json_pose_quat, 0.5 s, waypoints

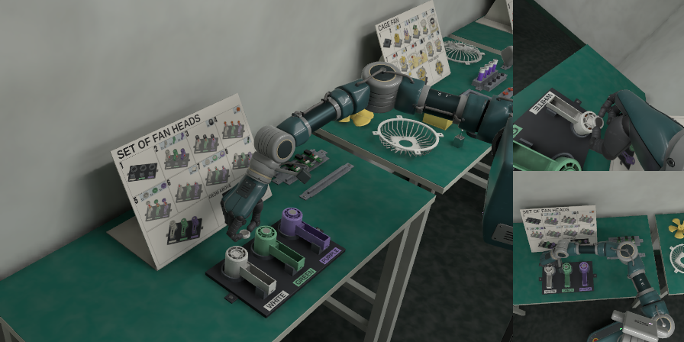R 592 185 113, -1 0 -100, 34 94 -1, 10, tips 17 29 107, 18 64 108, 6 44 65, -10 42 58, -22 42 52. Base. Camera 242 1186 1035, 26 -78 -57, -93 -36 7
{"arm": {"position": [0.592, 0.185, 0.113], "rotation": [0.005, -0.170, -0.985, 0.002], "gripper": 0.010, "thumb": [0.017, 0.029, 0.107], "index": [0.018, 0.064, 0.108], "middle": [0.006, 0.044, 0.065], "ring": [-0.010, 0.042, 0.058], "little": [-0.022, 0.042, 0.052]}, "base": [0.000, 0.000, 0.000]}

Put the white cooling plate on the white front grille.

{"arm": {"position": [0.599, 0.203, 0.087], "rotation": [0.002, -0.171, -0.985, 0.000], "gripper": 0.000, "thumb": [0.017, 0.032, 0.105], "index": [0.019, 0.059, 0.106], "little": [-0.021, 0.042, 0.052]}}
